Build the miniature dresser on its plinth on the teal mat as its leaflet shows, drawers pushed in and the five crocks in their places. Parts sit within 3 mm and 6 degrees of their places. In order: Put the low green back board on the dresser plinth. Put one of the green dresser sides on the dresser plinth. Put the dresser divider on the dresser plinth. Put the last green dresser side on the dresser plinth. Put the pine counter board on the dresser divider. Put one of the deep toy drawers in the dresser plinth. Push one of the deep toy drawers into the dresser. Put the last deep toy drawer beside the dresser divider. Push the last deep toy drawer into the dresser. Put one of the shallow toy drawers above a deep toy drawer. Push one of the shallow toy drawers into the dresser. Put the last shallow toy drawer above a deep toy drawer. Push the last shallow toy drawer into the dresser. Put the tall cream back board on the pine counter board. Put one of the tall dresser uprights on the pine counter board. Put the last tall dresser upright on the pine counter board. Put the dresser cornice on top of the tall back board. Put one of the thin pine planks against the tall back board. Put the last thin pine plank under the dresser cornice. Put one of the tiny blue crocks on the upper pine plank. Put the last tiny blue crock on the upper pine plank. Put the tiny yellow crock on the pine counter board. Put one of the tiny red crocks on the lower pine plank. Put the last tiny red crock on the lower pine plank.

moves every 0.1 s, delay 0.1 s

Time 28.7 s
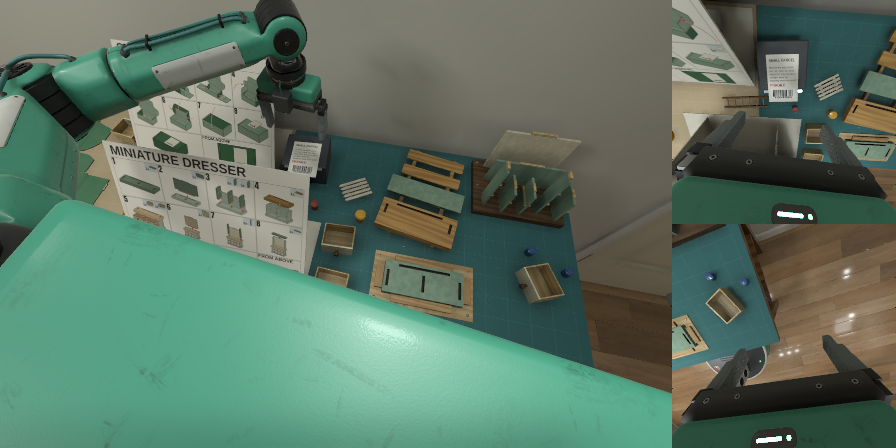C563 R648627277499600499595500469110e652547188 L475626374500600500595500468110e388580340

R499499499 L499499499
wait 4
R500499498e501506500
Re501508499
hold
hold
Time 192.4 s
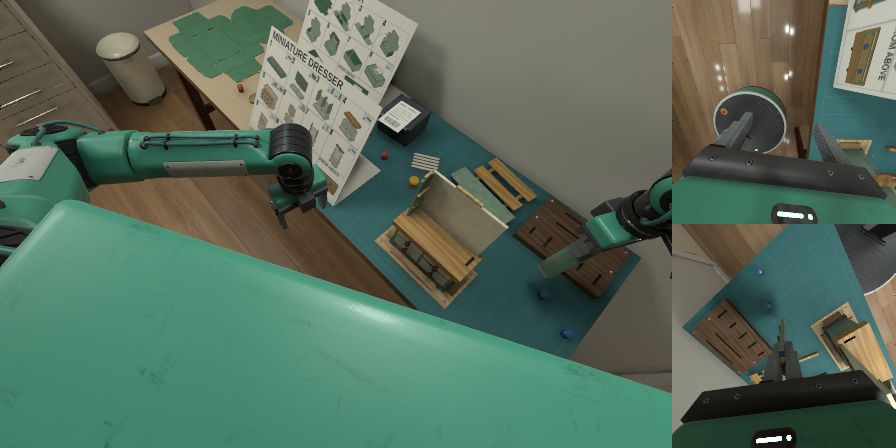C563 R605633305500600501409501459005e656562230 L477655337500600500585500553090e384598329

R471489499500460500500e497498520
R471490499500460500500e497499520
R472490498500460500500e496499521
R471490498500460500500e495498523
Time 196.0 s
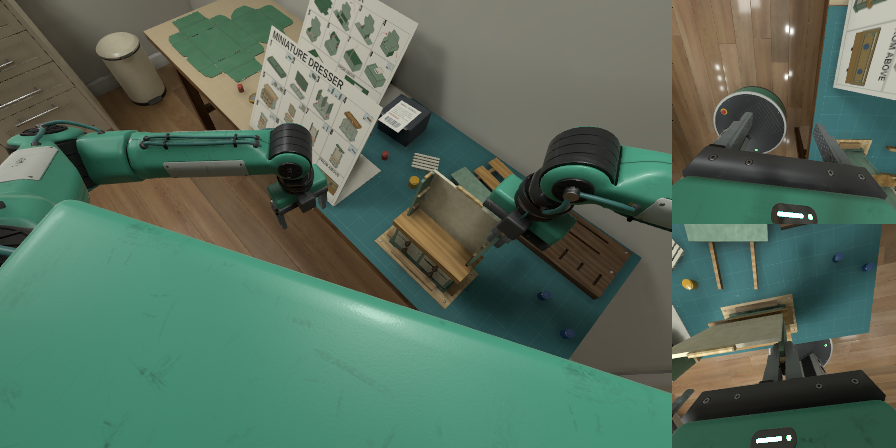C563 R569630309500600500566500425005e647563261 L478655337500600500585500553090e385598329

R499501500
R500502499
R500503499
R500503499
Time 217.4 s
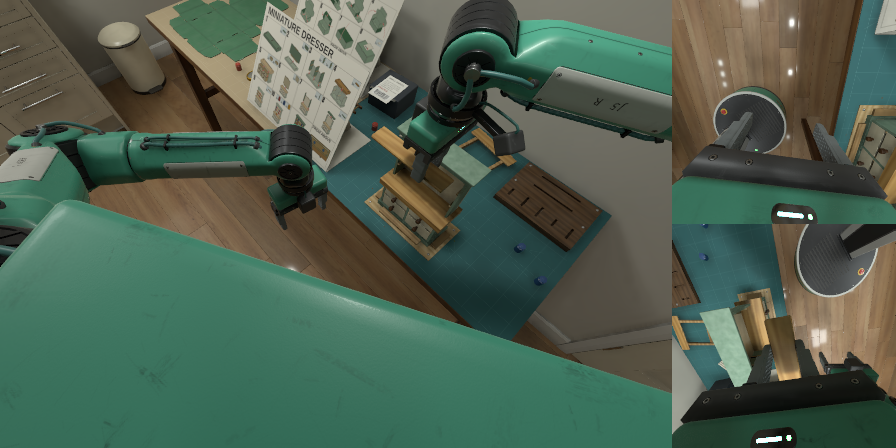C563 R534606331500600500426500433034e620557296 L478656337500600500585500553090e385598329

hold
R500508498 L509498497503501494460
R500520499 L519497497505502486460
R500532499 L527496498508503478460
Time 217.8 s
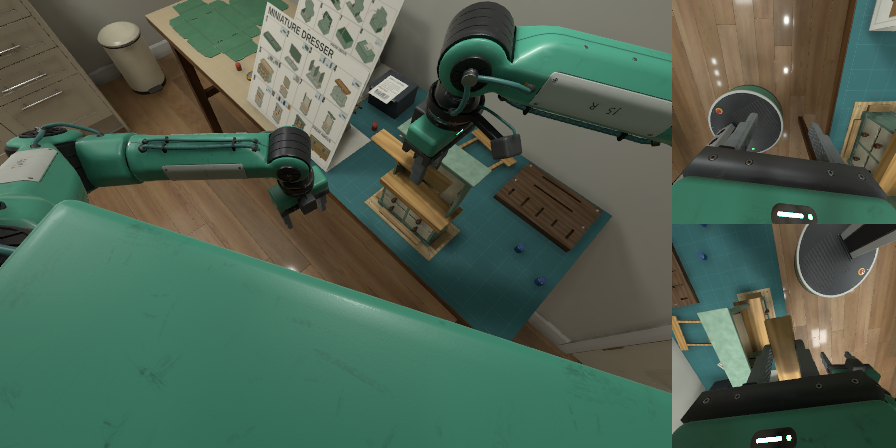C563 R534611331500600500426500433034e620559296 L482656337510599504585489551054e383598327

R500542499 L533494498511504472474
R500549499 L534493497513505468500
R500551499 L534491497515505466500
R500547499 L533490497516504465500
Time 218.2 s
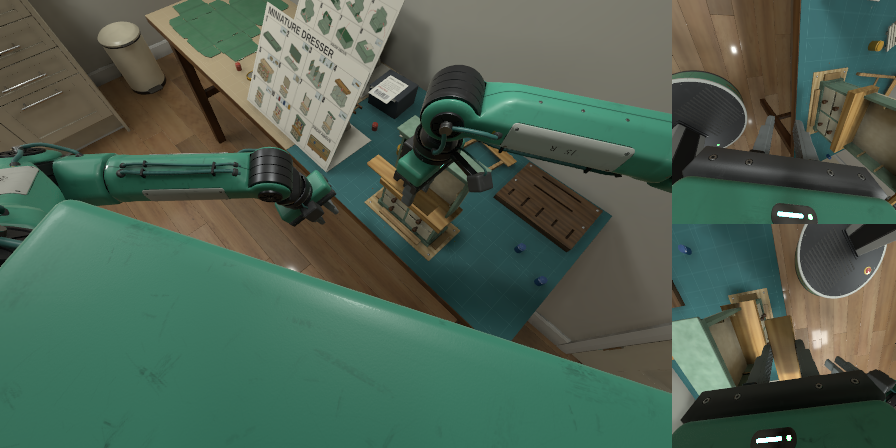C563 R533632331500600500426500433034e619570295 L496653336554582519573444539028e374601316

R501540499 L532489497516503465500
R501530499500501500500 L531488496517503465500
R501520499 L531487495517503466500
R501509499 L530487494516502468500
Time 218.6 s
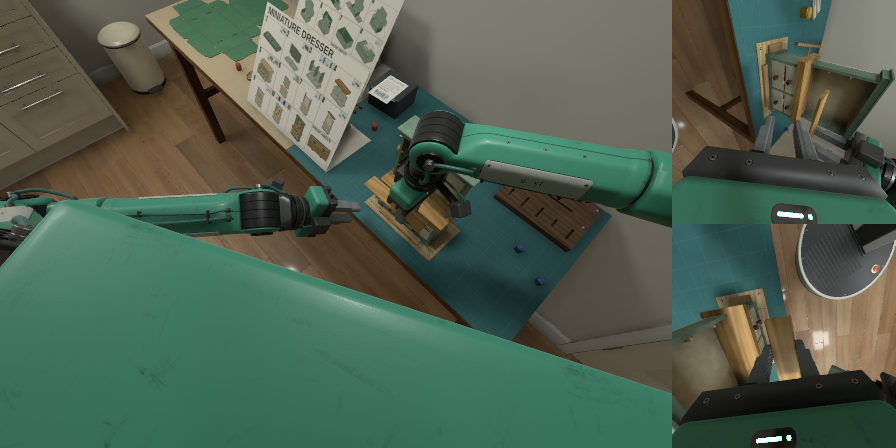C563 R534646331500600500425500433034e618578294 L510648335587539531535408518028e372614299

R501502499 L528488493515501471500
L522492494512500478500
L516495496508500486500
L508497498504500493500
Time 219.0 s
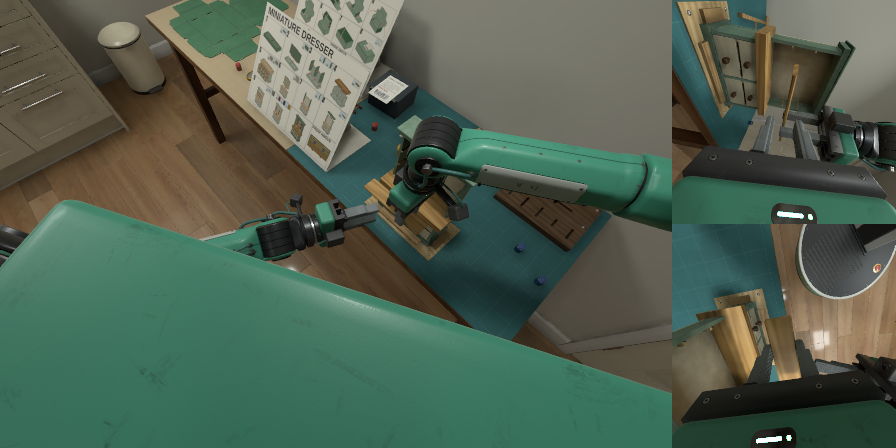C563 R534647331500600500425500433034e618579294 L520644334594502533502400500028e382632281

hold
L500499499500500499500
hold
R500499498
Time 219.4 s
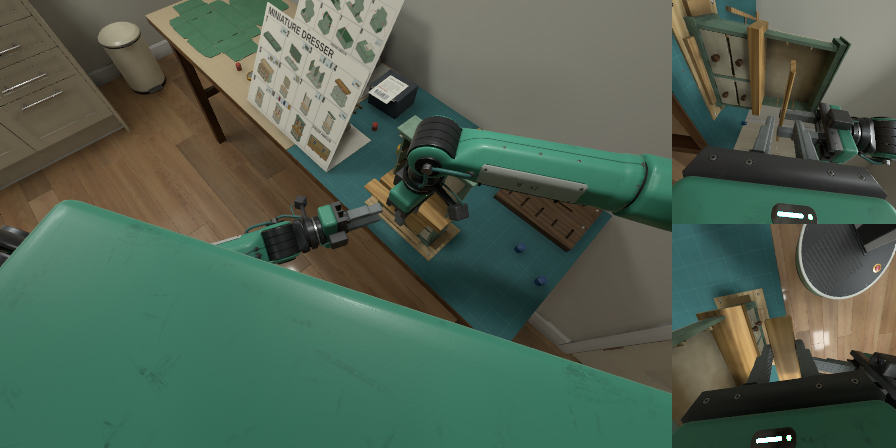C563 R534647331500600500425500433034e618579294 L520644334594500533500400500028e383633279

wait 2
L501499498
L502499498
hold
L501499499
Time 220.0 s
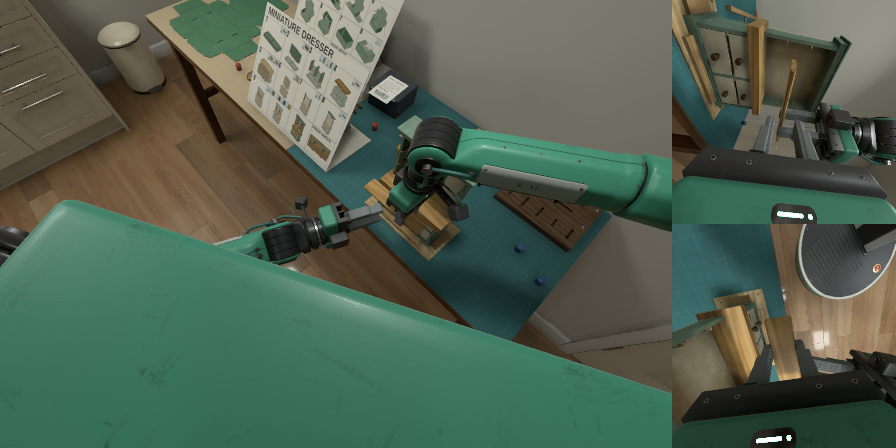C563 R534647331500600500425500433034e618579294 L521644333594500533500400500028e383633279

hold
hold
L505500503
L510500507
L513500508
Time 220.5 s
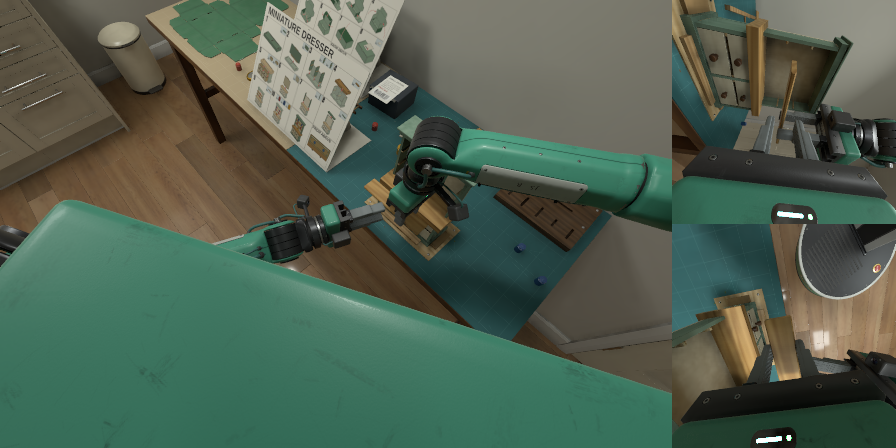C563 R534647331500600500425500433034e618579294 L523644335594500533500400500028e385634281

L514499506
L514499504
R500499498 L512499503
L507499501
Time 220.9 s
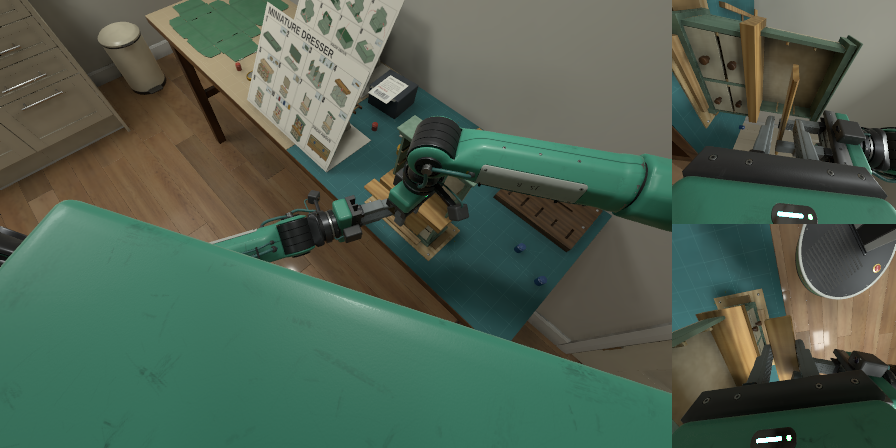C563 R534647331500600500425500433034e618579294 L529644338594500533500400500028e391636285

hold
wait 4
L499500499
hold
hold
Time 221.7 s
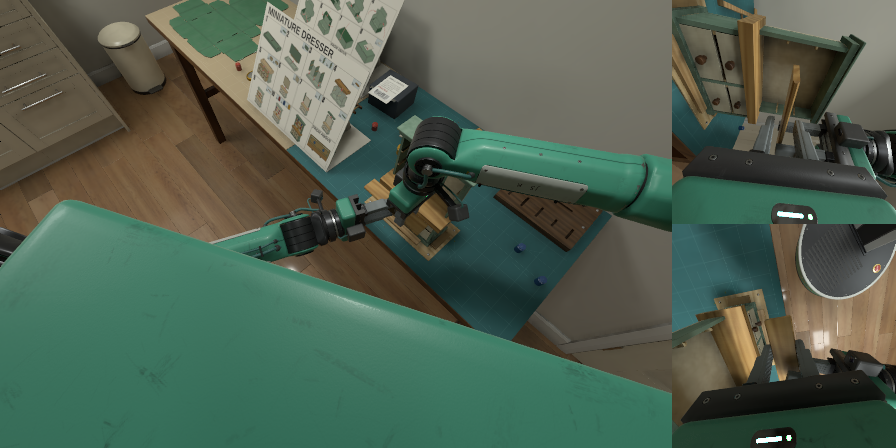C563 R534647331500600500425500433034e618579294 L529644338594500533500400500028e391636285

hold
L500499499500500500472
hold
hold
hold
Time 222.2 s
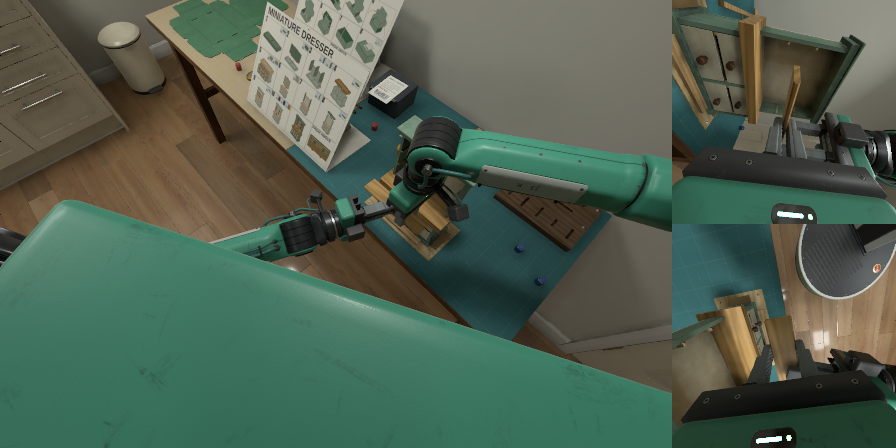C563 R534647331500600500425500433034e618579294 L529644338594500533500400500005e391636285

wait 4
R500500499500500500516
hold
hold
hold
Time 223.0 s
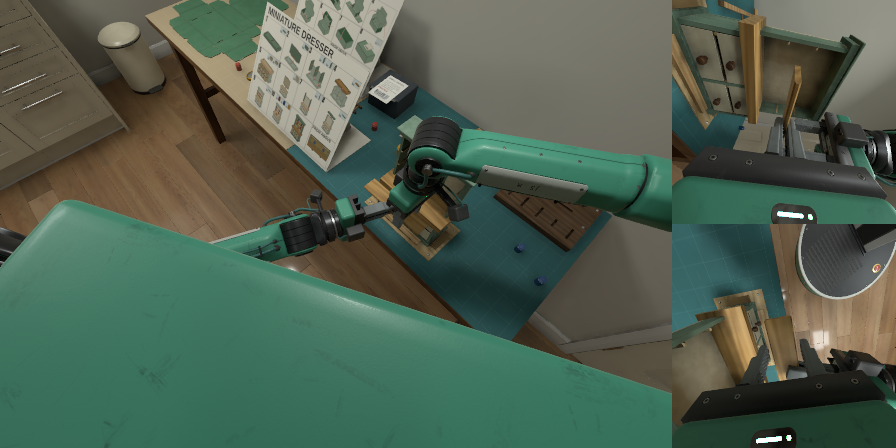C563 R534647331500600500425500433050e618579294 L529644338594500533500400500005e391636285

R500494499
R500484498
R499474499
R498468502
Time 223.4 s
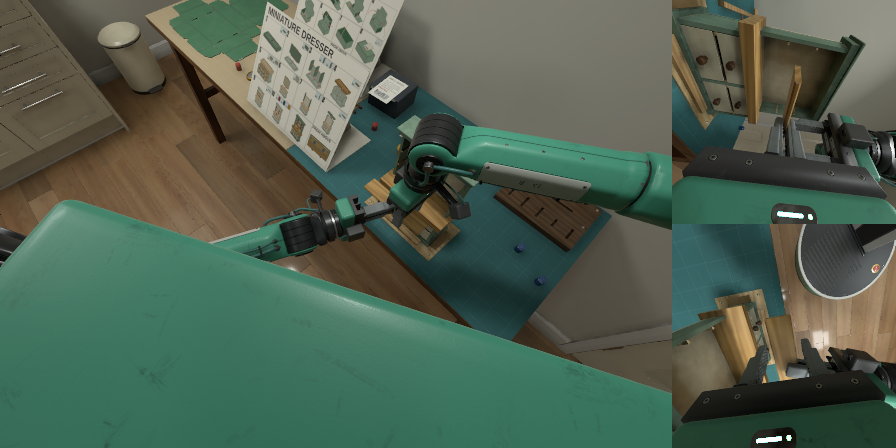C563 R533641331500600500425500433050e618576294 L529644338594500533500400500005e391636285

R492468508
R485473516e484484516
R482480519
R485486516
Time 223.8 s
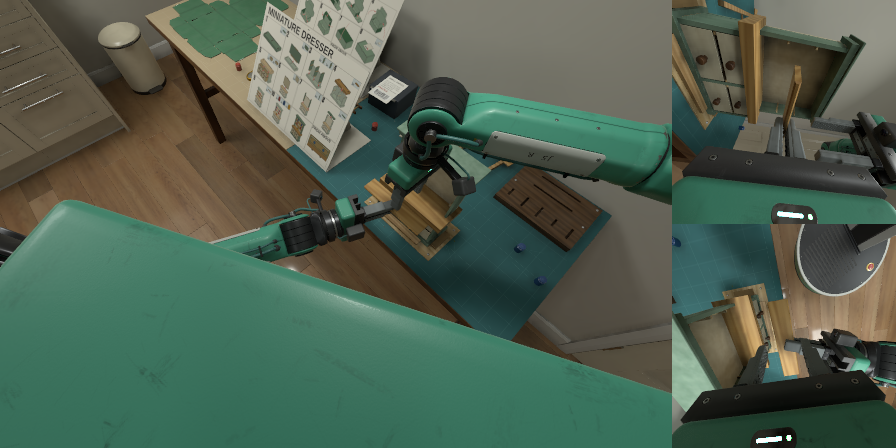C563 R529630336500600500425500433050e613569300 L529644338594500533500400500005e391636285

R491491509
R496496503 L501499498
hold
hold
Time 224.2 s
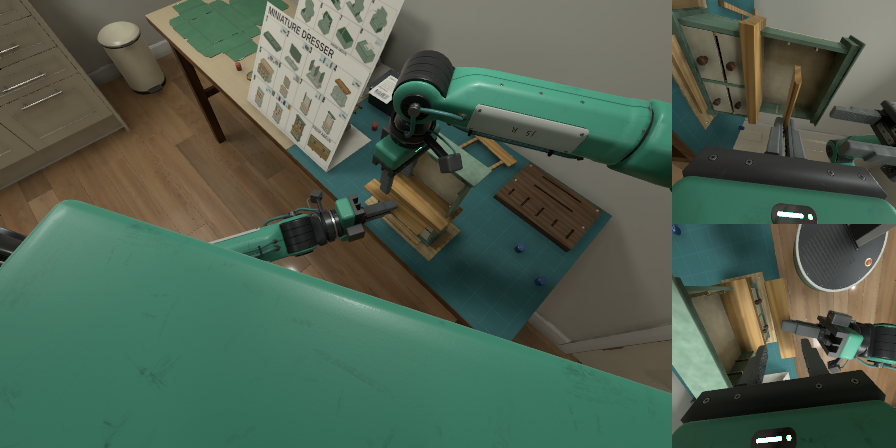C563 R525627340500600499425500433050e610568302 L529644338594500533500400500005e391636285

hold
L507500505
L515501512
L519501515
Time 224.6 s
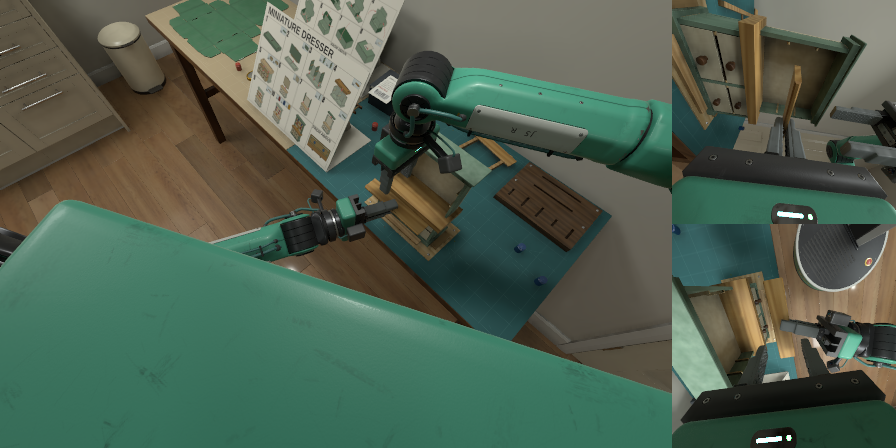C563 R525627340500600500425500433050e610568302 L531644340594500533500400500005e394637288

L519500516
L517500514
L515500512
L513499510
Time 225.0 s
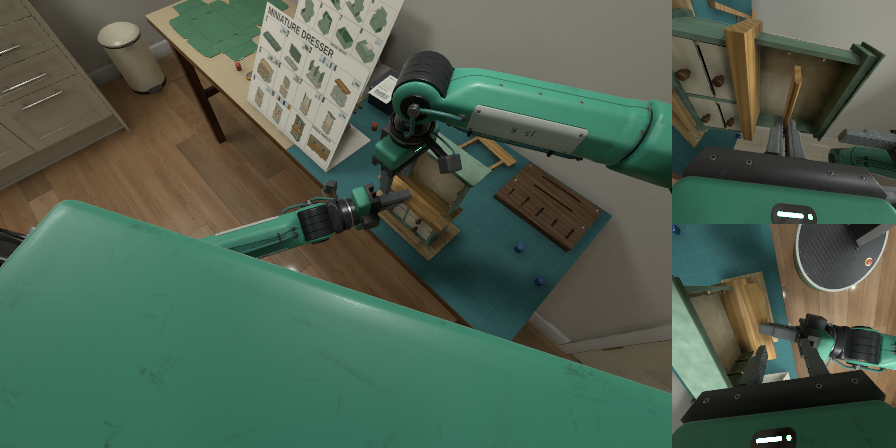C563 R525627340500600500425500433050e610568302 L539645346594500533500400500005e401638294

L511499508
L506499505
L502499501
hold
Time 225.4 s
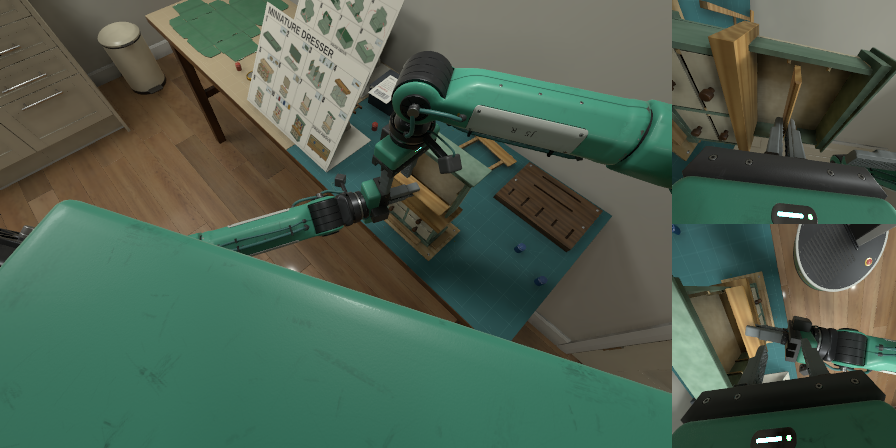C563 R525627340500600500425500433050e610568302 L543645350594500533500400500005e404638297

hold
hold
L501499501
L502499502
L503499502
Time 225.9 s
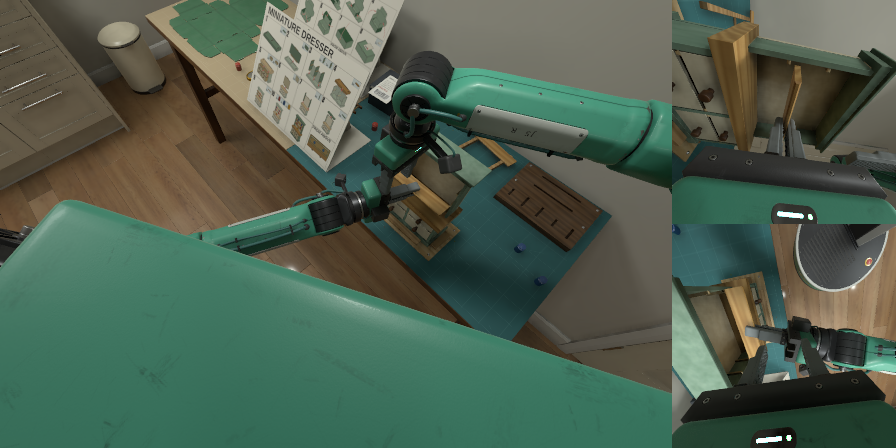C563 R525627340500600500425500433050e610568302 L543645350594500533500400500005e405638298

L503499501
L503499501
L503500502
L503500502
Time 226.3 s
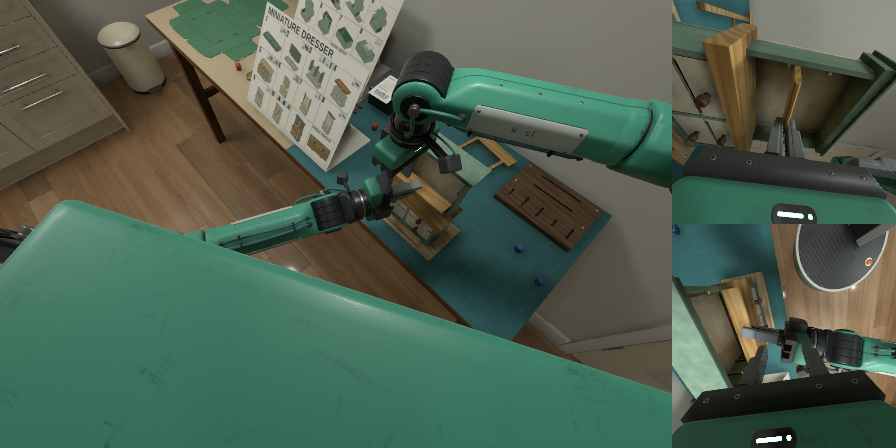C563 R525627340500600500425500433050e610568302 L544645351594500533500400500005e406638299

L503499501
hold
hold
hold
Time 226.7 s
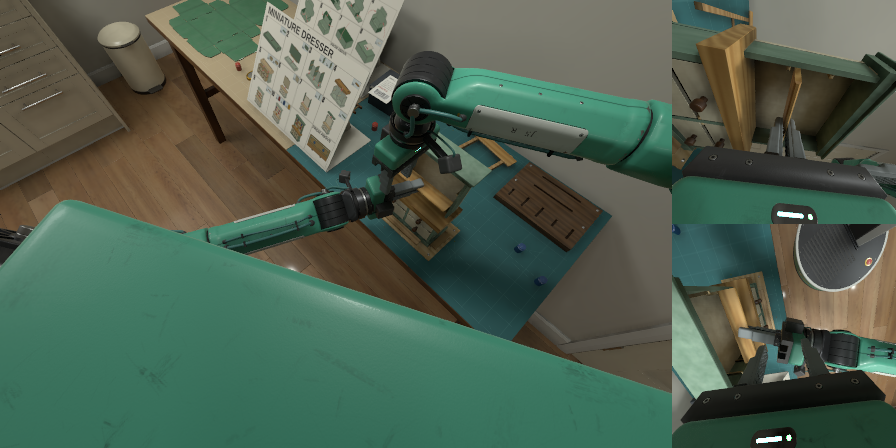C563 R525627340500600500425500433050e610568302 L545645352594500533500400500005e407638299

L500499500
L502499502
L504499503
L505499503
L505499502
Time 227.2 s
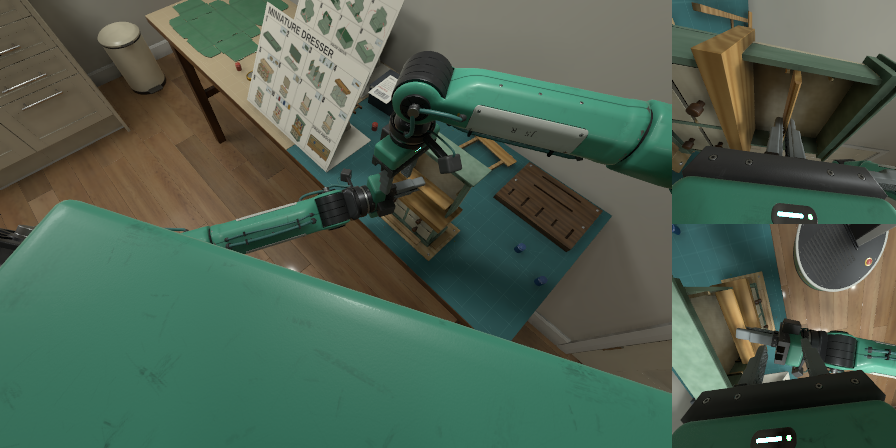C563 R525627340500600500425500433050e610568302 L546645354594500533500400500005e408638301

L504499502
L504499502
L504499503
L504499503
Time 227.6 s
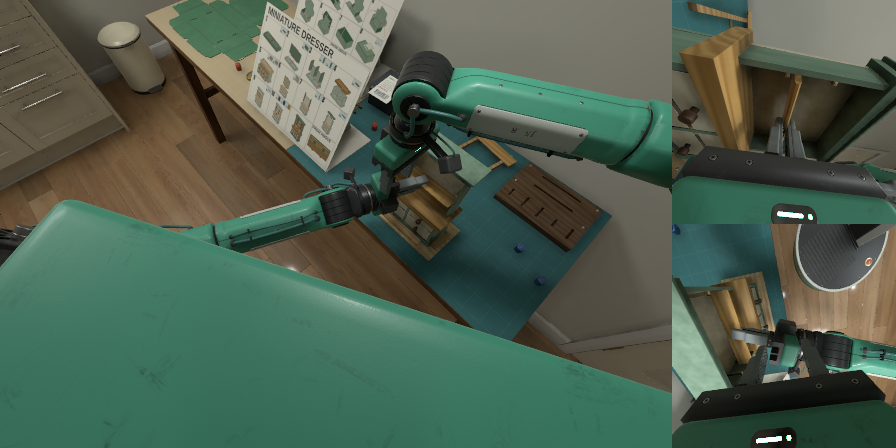C563 R525627340500600500425500433050e610568302 L548645355594500533500400500005e410638302

L504499503
L504500502
L504500502
L503500502
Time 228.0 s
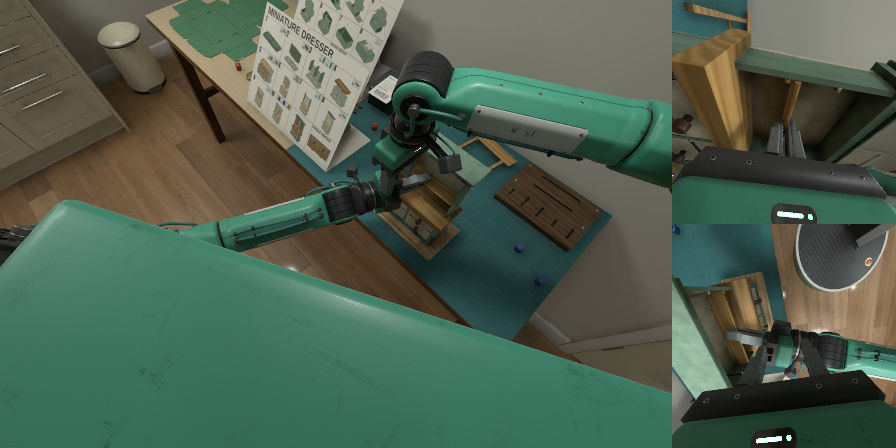C563 R525627340500600500425500433050e610568302 L550645357594500533500400500005e412637304

L502500501
L501501499
L500501499
L500501499
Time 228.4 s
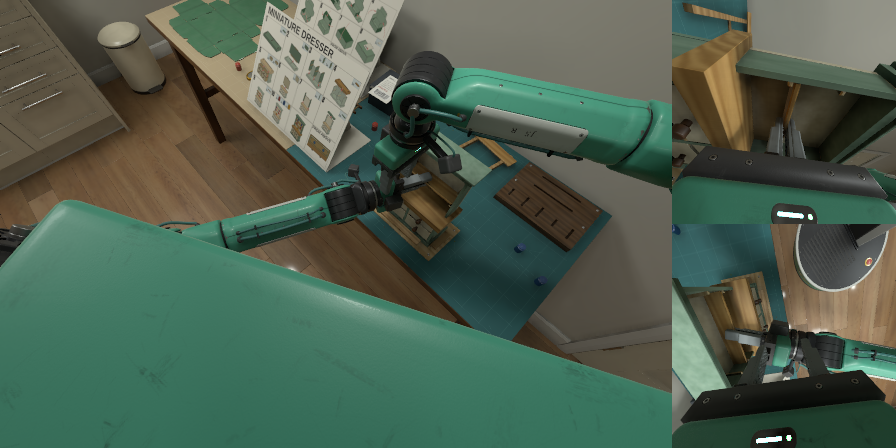C563 R525627340500600500425500433050e610568302 L551646357594500533500400500005e413638304

L500501499
L500501499
L500499499
hold
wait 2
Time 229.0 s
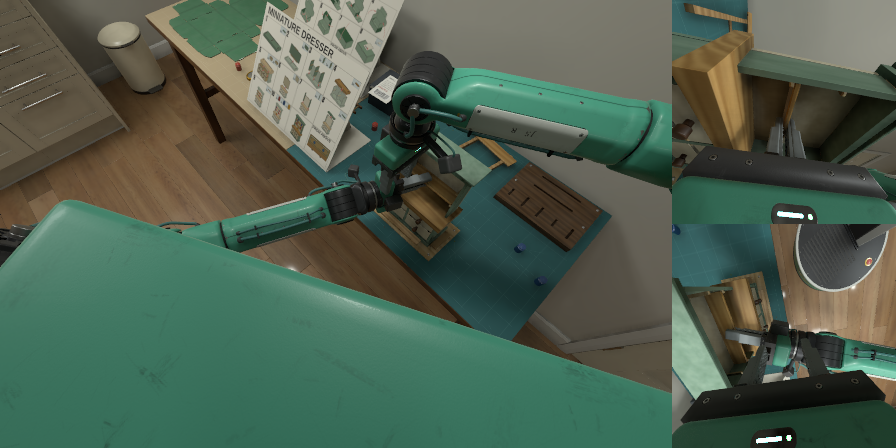C563 R525627340500600500425500433050e610568302 L551646357594500533500400500005e413638304

hold
hold
L500499499500500500513
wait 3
R500498499
R504490499 L492499496
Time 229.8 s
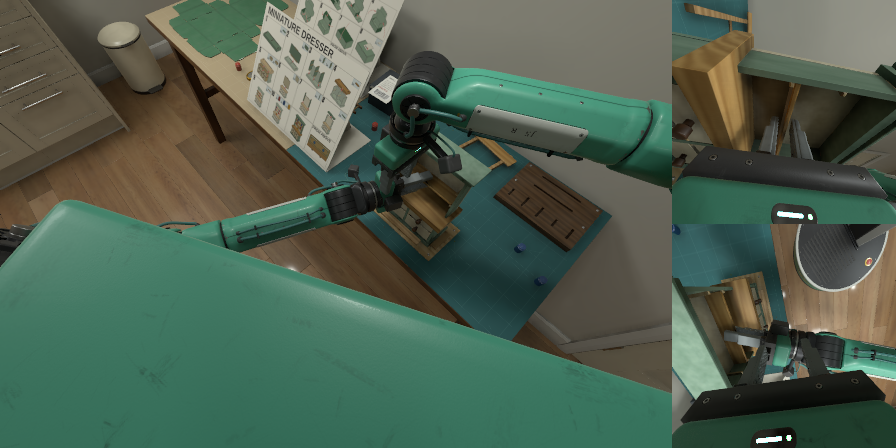C563 R525627340500600500425500433050e610568302 L551646357594500533500400500018e413638304

R510479500 L482499492
R524471502500501500500 L478499490
R540468505500502500500 L480500490
R553475508500502500500 L480500487501500501500
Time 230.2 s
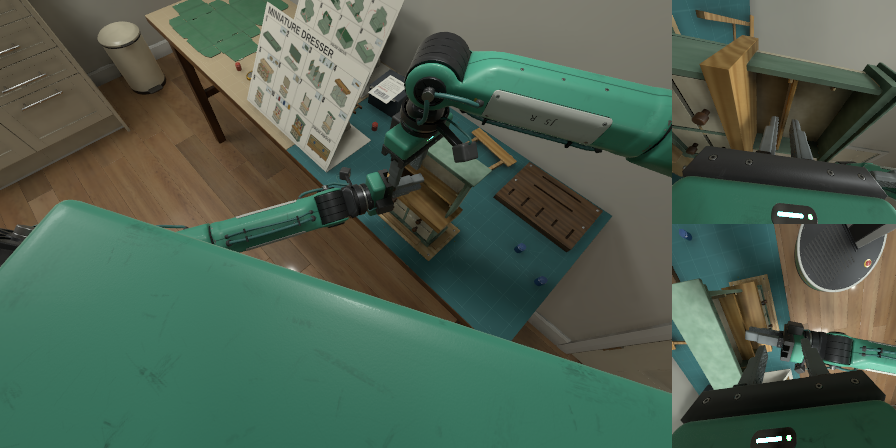C563 R533617341500600500425500434050e618562297 L543646354594500533500400500018e405637300

R561486509500502500500 L476500484502500504500
R564494509500503500500 L471502486506501513500
R564497510500503500500 L468504489511502523500
R564499510500502499500 L467506491514505530500
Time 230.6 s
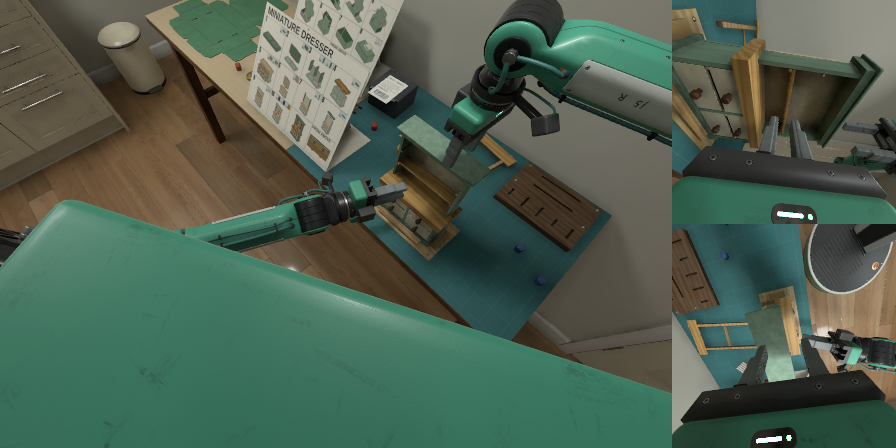C563 R560612346499600500422499437050e632559284 L532647349594511533514401493018e390628302

R564500510500502499500 L466507493516507534500
R564499510500503500500 L466507494515510535500e482433554
R564499510500503500500 L467507493513513535500e491441544
R564503509500503499500 L467507492512516535500e499445539
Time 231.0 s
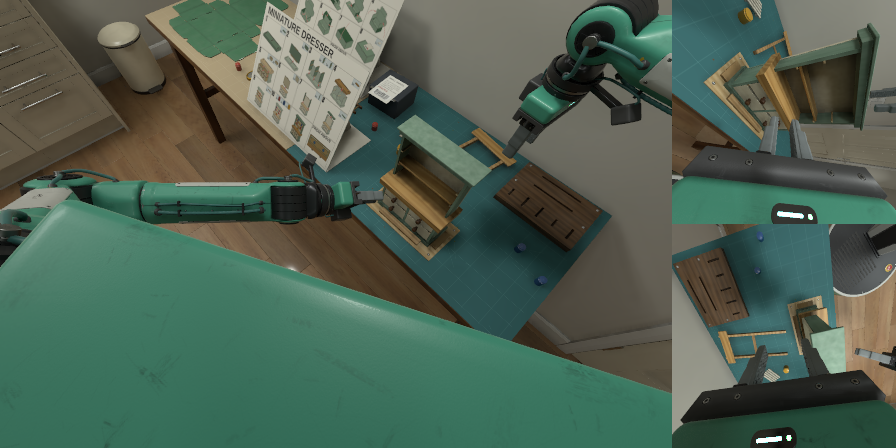C563 R588612351499600499420499440050e641559272 L517650346582549529557424468018e381602322

R561510509501503499500 L467506491510519535500e506449536
R553523508501503499500 L467505491508521534500e512452533
R543536506500503499500 L467504491506522534500e515459529
R529548504500502500500 L466504492504524533500e517465525
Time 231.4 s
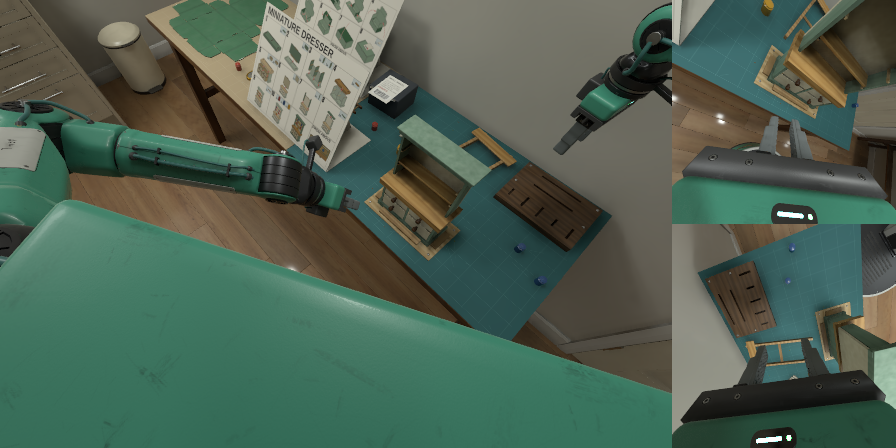C563 R613620355500600500417500444050e644562267 L502653342555581519572465440018e383582336

R517558503501502500500 L464503491501526532500e518468522
R509561501501502499500 L463502490498526529500
R504558500 L463501490496524527500
R501546500501501499500 L468500492496519521500
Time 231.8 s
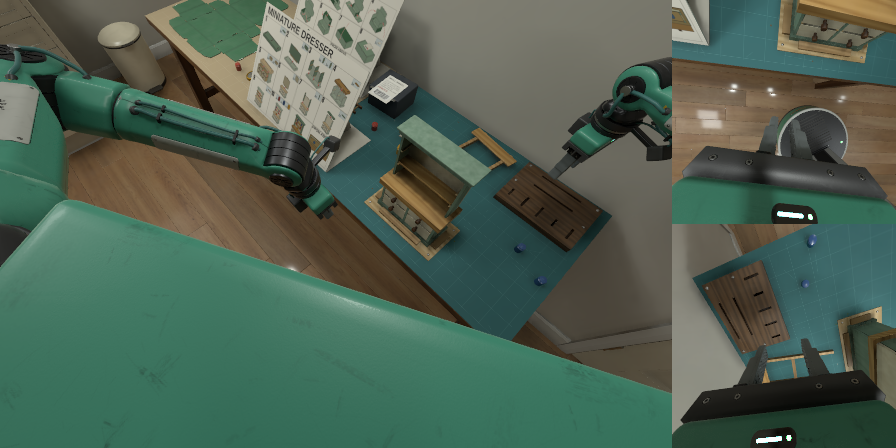C563 R621645356500600500416500446050e642573267 L486655338518598506553496415018e388571342

R500531500 L476500494496514514500
R499516500 L486500496498508508500
R499505499500500500500 L495499498499503503500
hold
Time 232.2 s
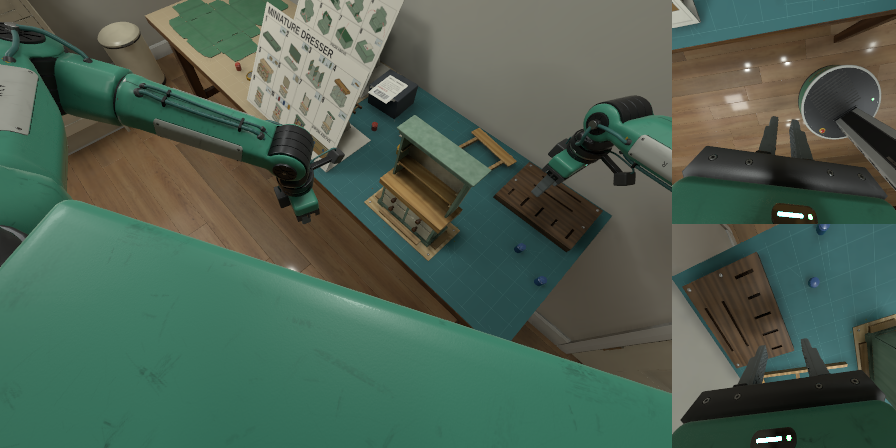C563 R622657357500600500415500447050e640577268 L478655336501600501537500407018e390568343

hold
hold
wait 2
R499498500
hold
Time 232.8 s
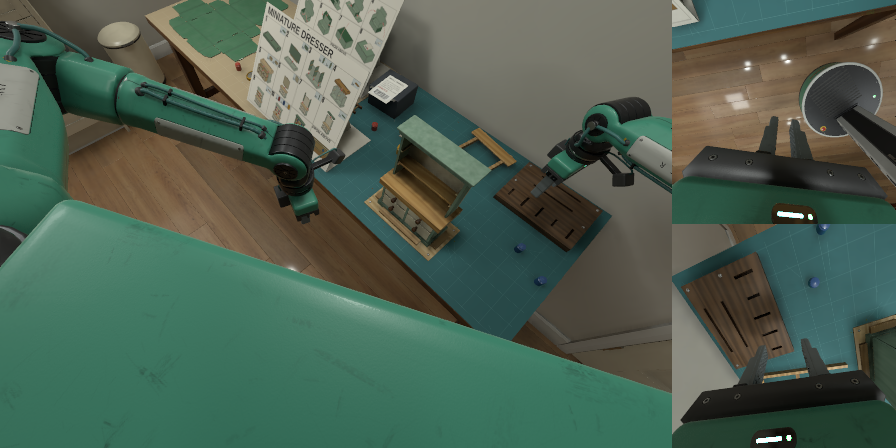C563 R622657357500600500415500447050e640577268 L478655336500600500537500407018e390568344

hold
R499499499
hold
B502501500
B508503500
B519507500
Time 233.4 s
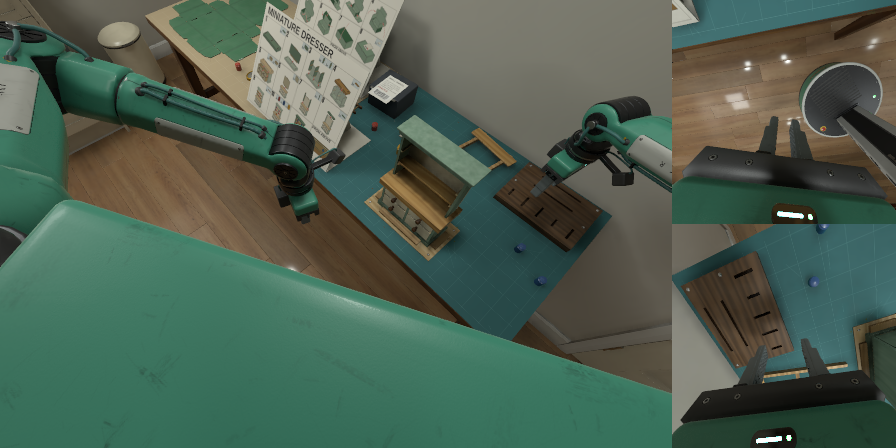C563 R621657357500600500415500447050e640577270 L478655336500600500537500407018e390568345

B529511500
B538514499
B545516499
B548518500
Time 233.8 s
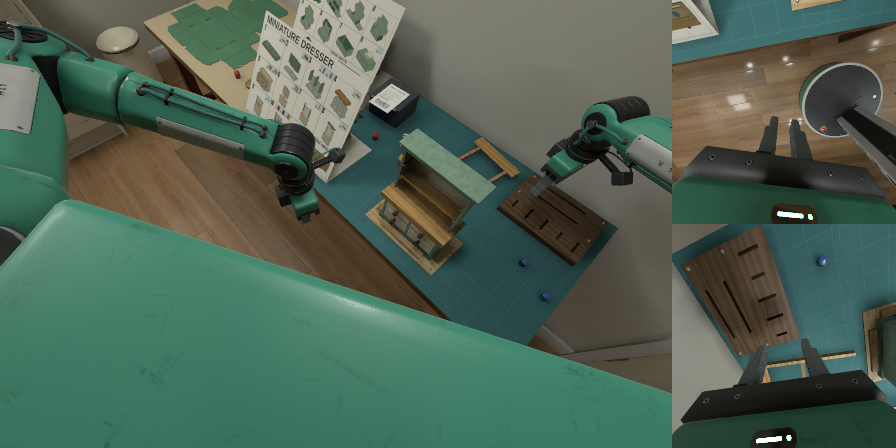C563 R622657358500600500415500447050e640577272 L478655337500600500537500407018e390568347

B549519500
B547518499
B543516499
B537513500
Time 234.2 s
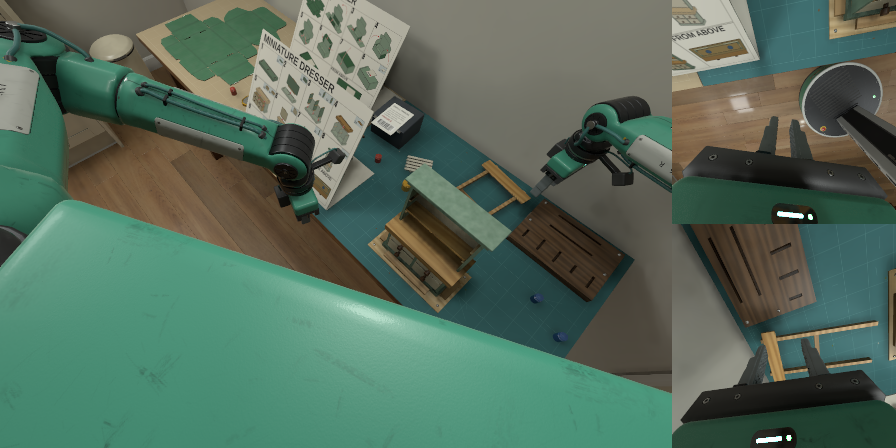C563 R622657357500600500415500447050e640577270 L478655336500600500537500407018e390568345

B528510500
B517506500
B507503500
hold
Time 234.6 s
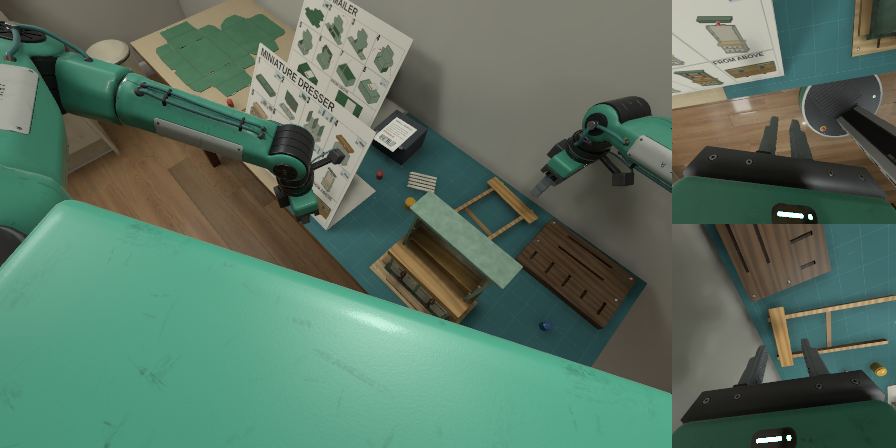C563 R621657356500600500415500447050e640576267 L478655335500600500537500407018e390568342

hold
hold
hold
hold
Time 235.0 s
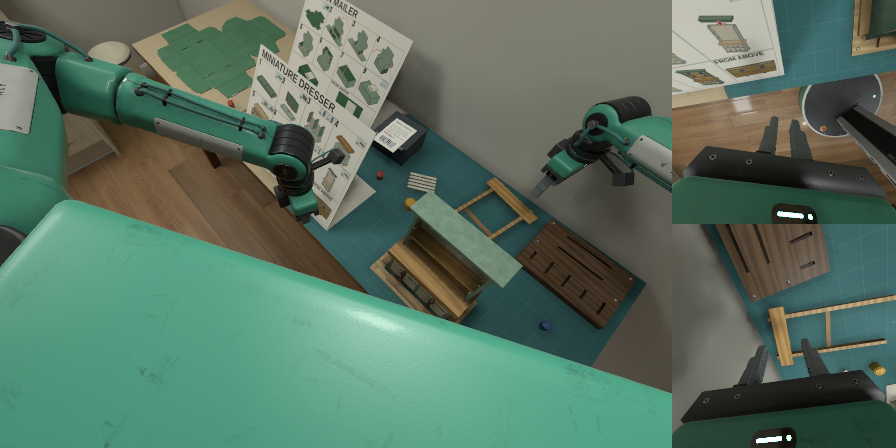C563 R622657357500600500415500447050e640577269 L478655336500600500537500407018e390568344

hold
hold
hold
hold
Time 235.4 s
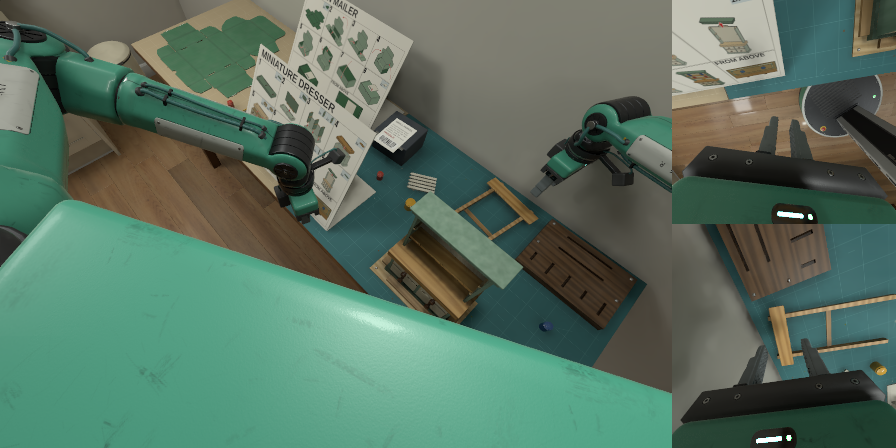C563 R621657357500600500415500447050e640577269 L478655336500600500537500407018e390568344

R502511502500500500497
R505524504
R506536505
R506541504501501500500
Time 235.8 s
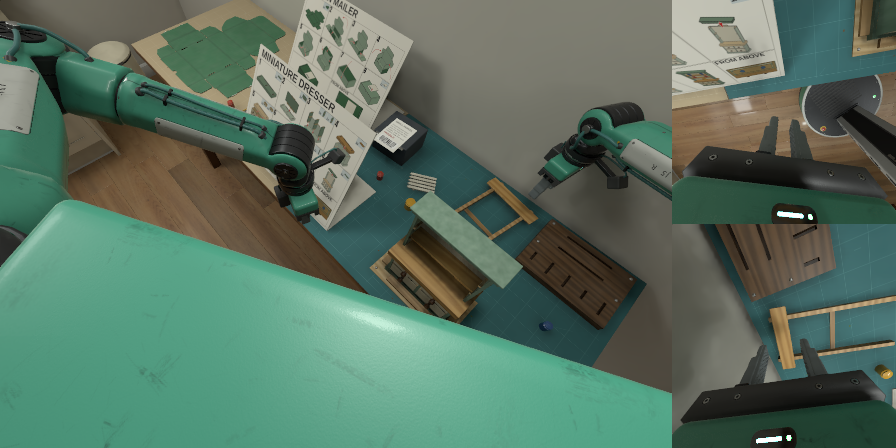C563 R623664358500600500415500447047e637581271 L478655336500600500537500407018e390568344

R504536502
R502526501
R500513500
hold
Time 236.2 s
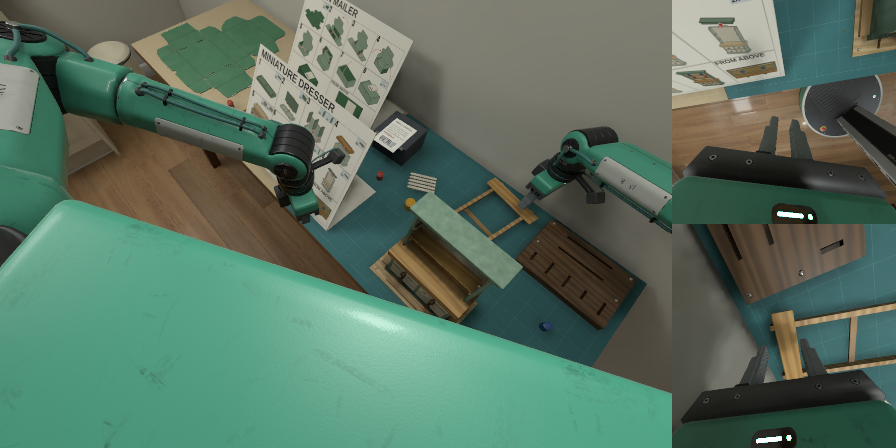C563 R625679359500600500415500448047e633587273 L478655336500600500537500407018e390568344

hold
R497506498
R496514498500499500500
R497517498
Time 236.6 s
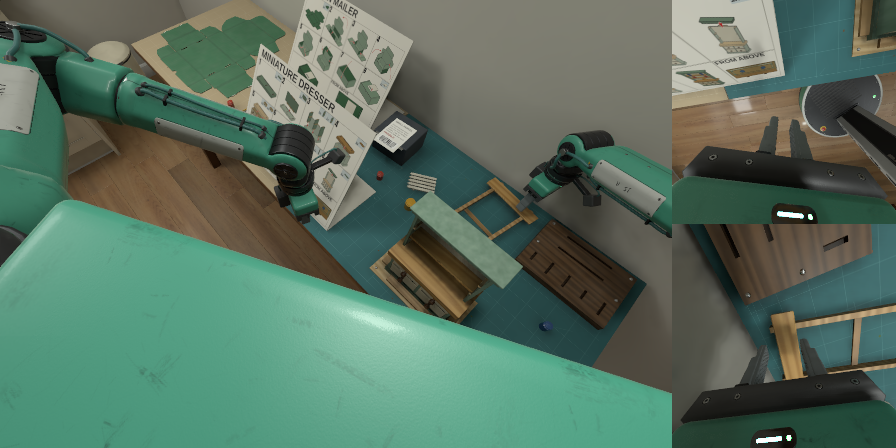C563 R624681359500600500415500447047e632589274 L478655336500600500537500407018e390568344

R499514498500500500500
R500508499
hold
R499499499
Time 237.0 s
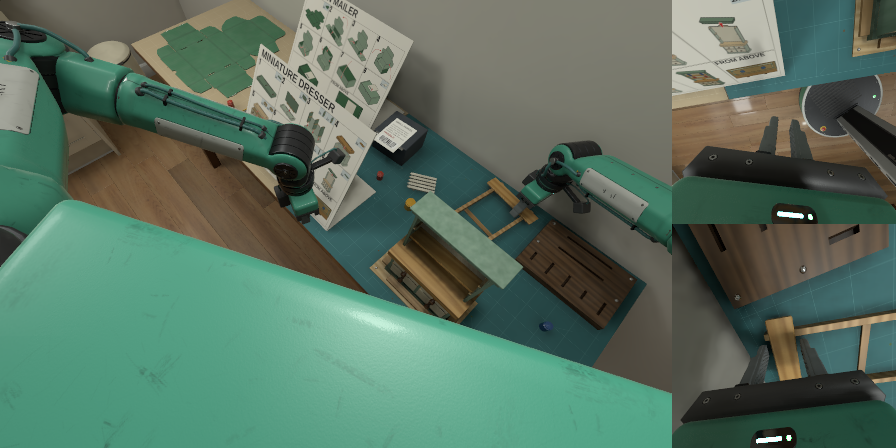C563 R624687359500600500415500447047e630591275 L478655336500600500537500407018e390568344

hold
R499499499500500500460
R499499499500500500460
R500499499500500500460
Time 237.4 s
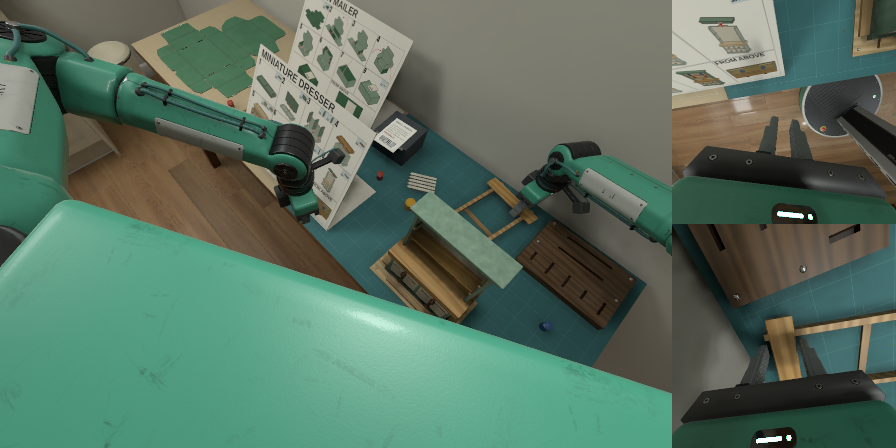C563 R624687359500600500415500447034e630591275 L478655336500600500537500407018e390568344

R500498499500500500490
R500497499500500500490 L498499499
R500490499500500500490 L490499502
R499481499 L480499505
